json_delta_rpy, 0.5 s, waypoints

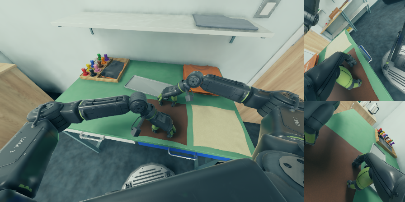R 451 -187 15, 0 0 -100, 42 91 0, 50, tips 15 13 124, 23 79 125, 7 79 125, -10 40 66, -21 39 60. L 282 -109 15, 0 -1 -100, 42 91 -1, 50, tips 15 -14 125, 24 -78 126, 6 -79 125, -10 -40 66, -21 -39 59. Base. Head -12 50. Camera 95 -17 501, 63 -13 -77, -21 -98 0

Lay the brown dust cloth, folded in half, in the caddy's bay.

{"right": {"position": {"x": -1.3, "y": -0.6, "z": -4.1}, "rotation": {"roll": -0.1, "pitch": 0.4, "yaw": 0.0}, "grip": 0.31, "thumb": {"thumb_x": 0.0, "thumb_y": 1.1, "thumb_z": 0.1}, "index": {"index_x": 0.0, "index_y": -9.1, "index_z": 0.1}, "middle": {"middle_x": 0.0, "middle_y": -7.5, "middle_z": 0.0}, "ring": {"ring_x": -0.1, "ring_y": 0.1, "ring_z": -0.8}, "little": {"little_x": 0.2, "little_y": -0.1, "little_z": 0.1}}, "left": {"position": {"x": 0.4, "y": 0.9, "z": -2.9}, "rotation": {"roll": 0.5, "pitch": -0.1, "yaw": 0.5}, "grip": 0.25, "thumb": {"thumb_x": 0.4, "thumb_y": -8.3, "thumb_z": 0.0}, "index": {"index_x": 0.6, "index_y": 7.4, "index_z": -0.1}, "middle": {"middle_x": -0.2, "middle_y": 10.3, "middle_z": 0.0}, "ring": {"ring_x": 0.0, "ring_y": 0.0, "ring_z": 0.2}, "little": {"little_x": 0.5, "little_y": 0.3, "little_z": -0.3}}, "base": {"forward": -0.1, "left": -0.1, "turn_left": 0.0}}
